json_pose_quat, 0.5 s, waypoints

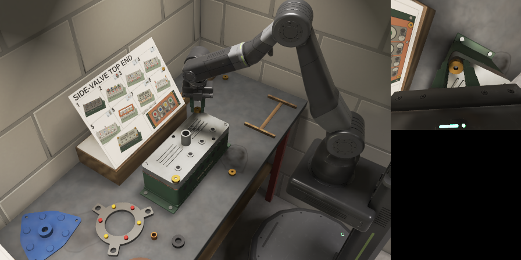R 578 95 158, 0 0 -100, -84 -54 0, 27. Base. Camera -27 996 1149, 39 -58 -71, -82 -57 0
{"arm": {"position": [0.578, 0.095, 0.158], "rotation": [0.001, -0.877, 0.481, 0.000], "gripper": 0.027}, "base": [0.000, 0.000, 0.000]}

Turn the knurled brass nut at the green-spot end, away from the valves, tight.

{"arm": {"rotation": [0.000, -0.523, 0.852, 0.000], "gripper": 0.000}}
